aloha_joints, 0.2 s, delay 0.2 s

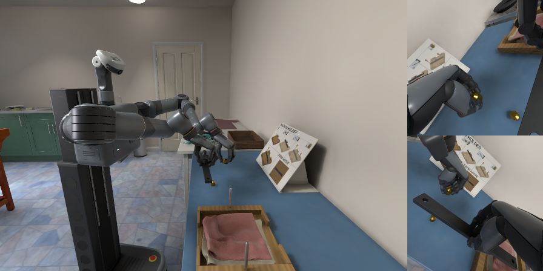R joints 89 65 -86 134 55 -67 84, 507 -24 175, 1 1 -100, 97 25 1, 20, tips 16 27 123, 25 63 125, 6 64 124, -14 42 56. L joints 80 75 -87 124 55 -51 66, 578 130 131, 0 -1 -100, -96 28 0, 13, tips 17 -31 123, 25 -60 124, 6 -60 124, -13 -55 121. Torso joints 594. Base. Camera 647 -807 502, -18 95 -25, 98 18 0
[1.400, 1.316, -1.522, 2.166, 0.961, -0.898, 1.143, 0.13, 0.017, -0.031, 0.123, 0.025, -0.060, 0.124, 0.006, -0.060, 0.124, -0.013, -0.055, 0.121, 1.557, 1.132, -1.495, 2.336, 0.956, -1.175, 1.470, 0.21, 0.016, 0.027, 0.123, 0.025, 0.063, 0.125, 0.006, 0.064, 0.124, -0.014, 0.042, 0.056, 0.594, 0.000, 0.000, 0.000]

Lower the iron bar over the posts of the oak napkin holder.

[1.422, 1.253, -1.505, 2.149, 0.941, -0.986, 1.247, 0.00, 0.020, -0.050, 0.117, 0.024, -0.050, 0.120, 0.006, -0.051, 0.120, -0.013, -0.055, 0.121, 1.517, 1.315, -1.472, 2.289, 1.036, -1.059, 1.265, 0.06, 0.019, 0.052, 0.114, 0.024, 0.049, 0.120, 0.006, 0.052, 0.119, -0.013, 0.042, 0.056, 0.594, 0.000, 0.000, 0.000]
